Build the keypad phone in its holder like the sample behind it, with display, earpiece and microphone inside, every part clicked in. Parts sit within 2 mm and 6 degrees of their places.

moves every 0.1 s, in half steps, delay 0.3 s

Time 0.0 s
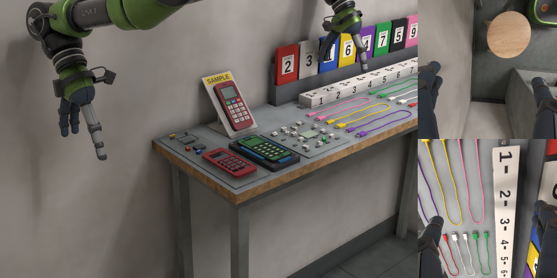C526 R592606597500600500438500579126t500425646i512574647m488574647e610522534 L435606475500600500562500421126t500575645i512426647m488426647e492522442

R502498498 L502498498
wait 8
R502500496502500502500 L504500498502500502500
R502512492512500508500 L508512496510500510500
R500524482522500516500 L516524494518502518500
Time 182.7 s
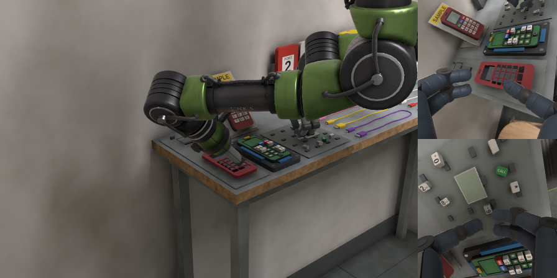C526 R551630531498600506533507406012t500485629i512514630m488514630e641557495 L503615490518552584568555451040t500529630i512472631m488472631e560557425

R502526498
R502522498
R502514498502498502500
R502508500
hold
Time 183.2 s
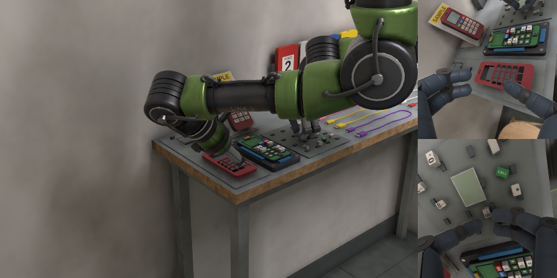C526 R551633530498600506534507406012t500485629i512514630m488514630e641557495 L503615490518552584568555451040t500529630i512472631m488472631e560557425

R502500500500500500500
hold
Rt500504500i500496500m500496500
R502500498t500505500m500495500
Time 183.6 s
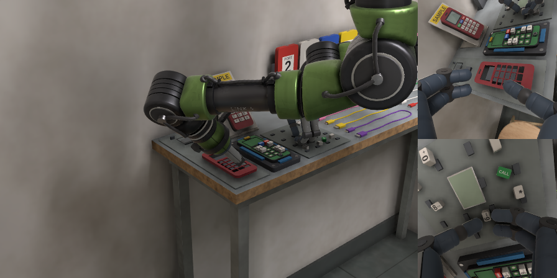C526 R551635530497600507535507407012t500485629i512514630m488514630e641557495 L503615490518552584568555451040t500529630i512472631m488472631e560557425

Rt500505500i500496500
Rt500505500i500496500m500495500
Rt500505500i500496500m500495500
Rt500501500i500500501m500495500
Rt500501499i500499500m500501500
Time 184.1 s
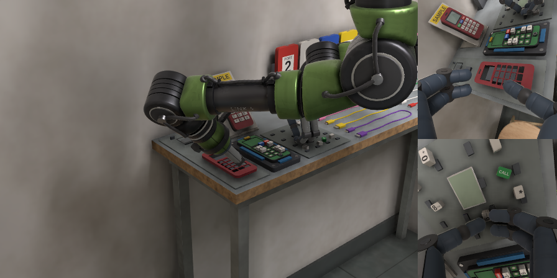C526 R551635530498600507535507407003t500490630i512510630m488510630e641557495 L503615490518552584568555451040t500529630i512472631m488472631e560557425

Ri500499499
R502498500
R502492500
R500482498i500497499m500499500
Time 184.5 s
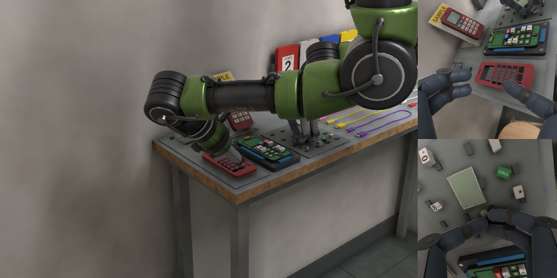C526 R551635530498600507535507407000t500492630i512510631m488506630e641557495 L503615490518552584568555451040t500529630i512472631m488472631e560557425

R490472488498498502500
R476464474498496504500i500498499
R456464458498494504500
R442468444496494506500
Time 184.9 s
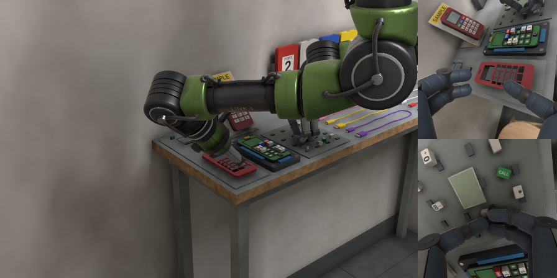C526 R551633530498600507535507407000t500492629i512509631m488507630e641557495 L503615490518552584568555451040t500529630i512472631m488472631e560557425

R432478436496492506500
R432490434494492506500
R442500446
R460506460496496504500
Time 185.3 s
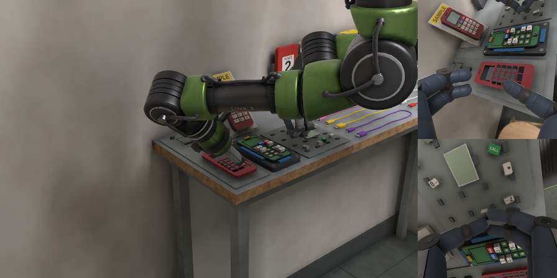C526 R545628524495600505538507408000t500492629i512509631m488507630e638557496 L503615490518552584568555451040t500529630i512472631m488472631e560557425

R478504478
hold
hold
hold
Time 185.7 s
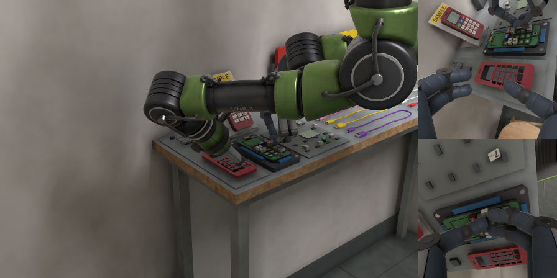C526 R534628515492600503541506409000t500492629i512509631m488507630e631557496 L503615490518552584568554451040t500529630i512472631m488472631e560557425

R504506500500498500500
R504510498500496500500
R504512498
R502508498
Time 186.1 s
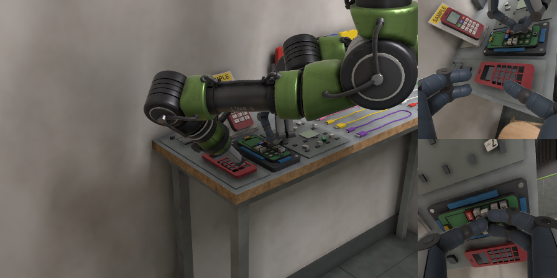C526 R533628513491600502541505409000t500492629i512509631m488507630e630557496 L503615490518552584568555451040t500529630i512472631m488472631e560557425

Ri500499500
R502502500t500499500i500501500m500501500
Rt500497500i500502500m500503500
Rt500496500i500504500m500504500
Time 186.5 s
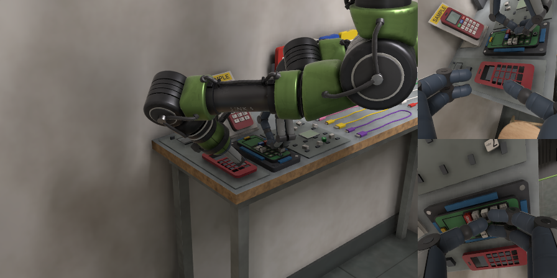C526 R533630513492600502543505410000t500492629i512509631m488507630e630557496 L503615490518552584568555451040t500529630i512472631m488472631e560557425

Rt500495500i500505500m500505500
Rt500496500i500506500m500505500
Rt500496500i500506500
R502498500t500494500i500507500m500504500
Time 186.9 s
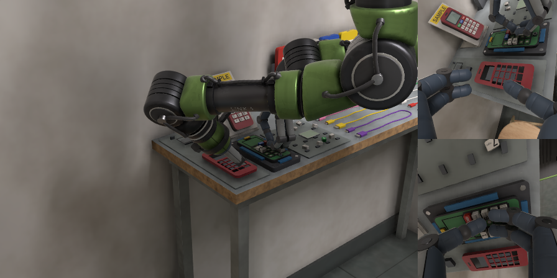C526 R533630513492600502543505410004t500489629i512511630m488510630e630557496 L503615490518552584568555451040t500529630i512472631m488472631e560557425

R502492500t500485500i500512500m500512500
R504486498t500480500i500512500m500514500
R510482488500500494500t500488500i500508500
R518480478498500490500t500497500
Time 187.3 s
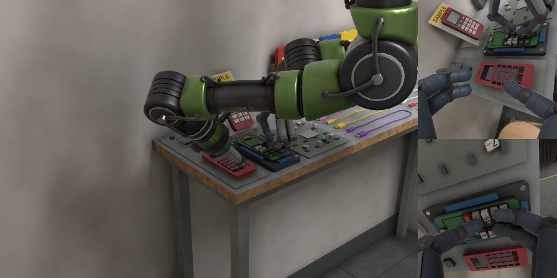C526 R533630513492600502543505410014t500485629i512517630m488514630e630557496 L503615490518552584568555451040t500529630i512472631m488472631e560557425

R522484474498498486500
R520490476496500488500
R514494484498500492500t500501500
hold
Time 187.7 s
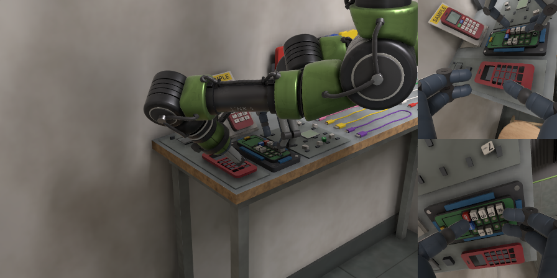C526 R535627511495600501543503410042t500469629i512528631m488527630e630557496 L503615490518552584568555451040t500529630i512472631m488472631e560557425

hold
hold
R506512498500490500500
R508522498500480500500
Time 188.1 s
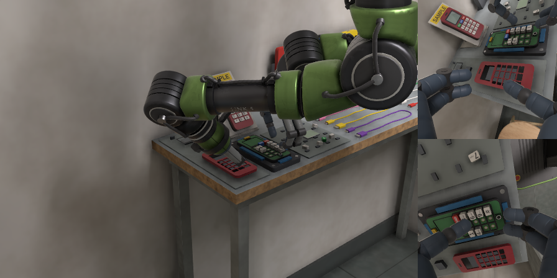C526 R537626509500600500543500410041t500470629i512528631m488528630e630557495 L503615490518552584568555451040t500529630i512472631m488472631e560557425

R510524498500482500500
R504516498
R500508498500508500500
R498506496500518500500
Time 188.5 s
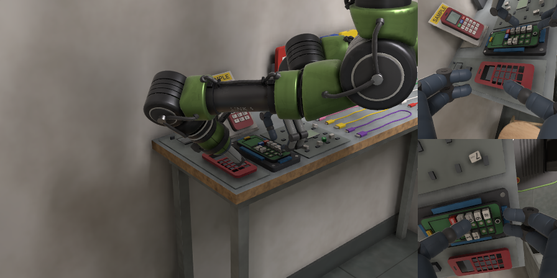C526 R538629508500600500550500413041t500471629i512528631m488528630e631557495 L503615490518552584568555451040t500529630i512472631m488472631e560557425

R498506496500518500500t500500501
R500510496
R502520498
R504528498
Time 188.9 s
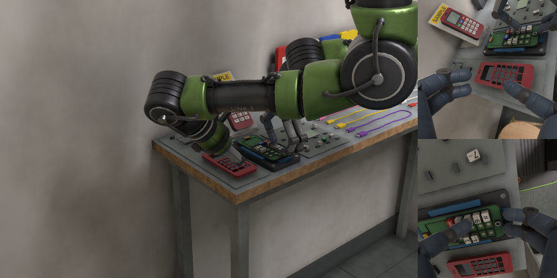C526 R537630508500600501546501411040t500471628i512528631m488528630e630557495 L503615490518552584568555451040t500529630i512472631m488472631e560557425

R504528496t500499502
Rt500498504
hold
Rt500497505
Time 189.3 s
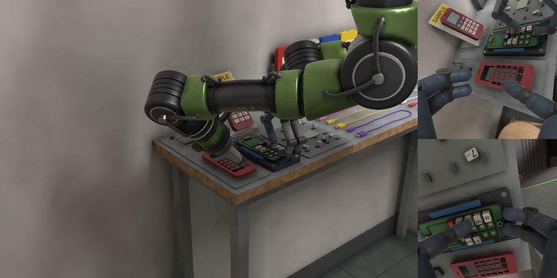C526 R537631509499600502543502410038t500473627i512528631m488528630e629557495 L503615490518552584568555451040t500529630i512472631m488472631e560557425

Rt500497506
R506520496t500496506
R504502494t500496507
R506484500494502496500t500500505i500496500m500496500
R512480522496524498500t500510502i500488500m500488500
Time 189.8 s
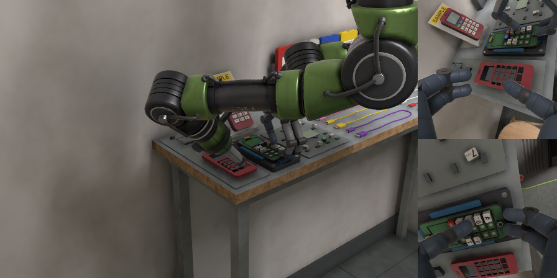C526 R537631509498600503543503410038t500473627i512528631m488528630e629557495 L503615490518552584568555451040t500529630i512472631m488472631e560557425

R518480550498552500500t500514499i500488500m500488500
R528482580500584500500t500508498i500490500m500493500
R536488600504604500500t500505499m500495500
R540494612506614498500t500504498i500499499m500498499
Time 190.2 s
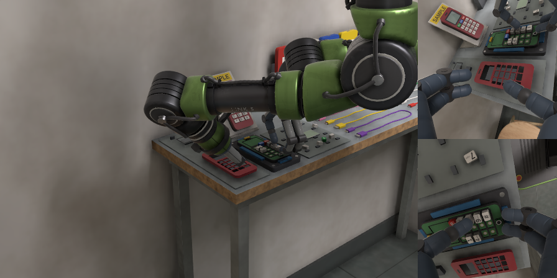C526 R538629509500600501540502408033t500474632i512524631m488524631e630557495 L503615490518552584568555451040t500529630i512472631m488472631e560557425

R538498616506618498500t500508496i500497498m500495498
R538504616506620496500t500501500i500499500m500499500
R538510612506616496500t500498501
R532514592506596496500
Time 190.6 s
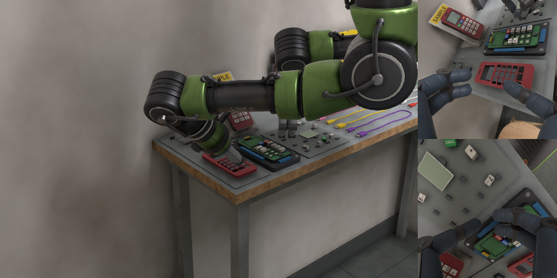C526 R543627525500600502485502401014t500484630i512515630m488515630e624556497 L503615490518552584568555451040t500529630i512472631m488472631e560557425

R524514566504568496500
R514508534502538496500
R508502514502518498500
R504500502
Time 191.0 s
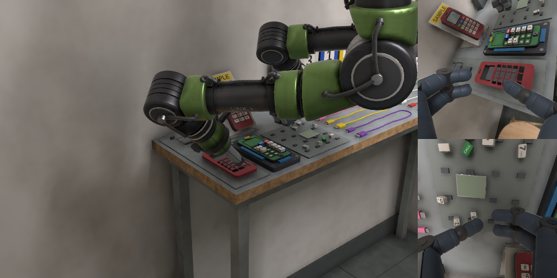C526 R549629544504600504426505433012t500485629i512514630m488514630e613553504 L503615490518552584568554451040t500529630i512472631m488472631e560557425

hold
hold
R502510500
R502522500
